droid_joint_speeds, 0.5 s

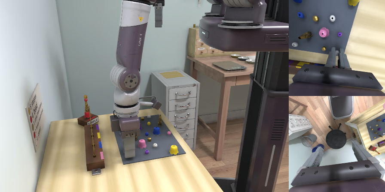R joints -11 3 13 130 0 34 11, 322 -137 330, 0 0 -100, 0 100 0, 94. L joints 33 61 27 79 1 12 -14, 389 403 24, 0 0 -100, -33 94 0, 13. Torso joints 835. Base. Camera 285 980 431, 9 -92 -37, -100 -9 -2

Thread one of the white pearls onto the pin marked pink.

[0.00, 0.00, 0.00, 0.00, 0.00, 0.00, 0.00, 0.00, -0.05, -0.27, -0.19, 0.01, -0.01, 0.45, 0.06, 0.88, 0.000, 0.000, 0.000, 0.000]
